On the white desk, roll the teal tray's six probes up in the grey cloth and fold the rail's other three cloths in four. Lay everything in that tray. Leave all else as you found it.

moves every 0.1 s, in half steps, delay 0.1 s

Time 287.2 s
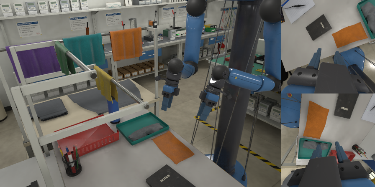C526 R527639485478597486454477414047e574610560 L567639461463590478502524597046e665608488

R502500501 L502500501 B498497498
B494490491
B489483485
B487481483
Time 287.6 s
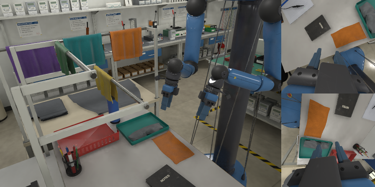C526 R526639489478597487452478415047e574610563 L566640464463590479504524597046e664608490

B490485487
hold
B500499500
B501500501
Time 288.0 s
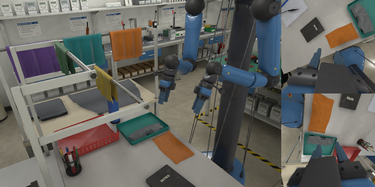C526 R525638502477596487450477417047e575610572 L564639476462590479507525597046e662608496

B501497500
B500495499
B500493498
B499491498
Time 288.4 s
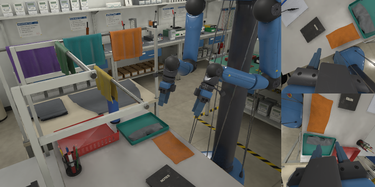C526 R524639499477597488450478416047e574610573 L563640473462591481507524597046e661608496

B499489499
B499489499
B500490498
B501491498
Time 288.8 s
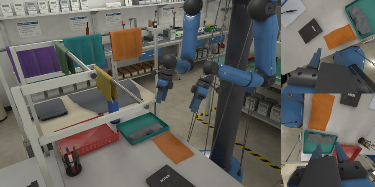C526 R521639506477597487449477417047e572610577 L560639479462590480507524597046e659608500

B501491499
B500491499
B499491498
B499492498
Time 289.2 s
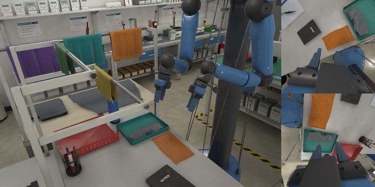C526 R519639509477597488449478417047e570610581 L558640482462590480508524597046e657608503

B500493499
B500494499
B500496499
B500498500
